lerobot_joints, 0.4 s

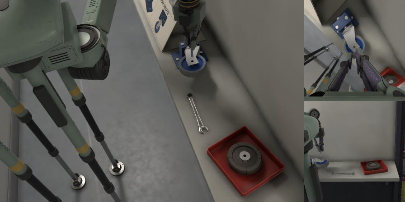R joints -65 114 62 121 55 100 -115, 566 -29 183, 1 0 -100, 77 -64 0, 11. Torso joints 619. Camera 333 -761 863, 5 62 -78, 96 -25 -13
{"j1.pos": -64.7, "j2.pos": 114.1, "j3.pos": 61.6, "j4.pos": 120.8, "j5.pos": 54.8, "j6.pos": 99.6, "j7.pos": -115.3, "grip.pos": 9, "t1.pos": 618.6}

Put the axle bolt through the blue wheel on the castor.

{"j1.pos": -65.1, "j2.pos": 113.4, "j3.pos": 62.5, "j4.pos": 121.6, "j5.pos": 55.8, "j6.pos": 98.8, "j7.pos": -115.0, "grip.pos": 5, "t1.pos": 618.6}
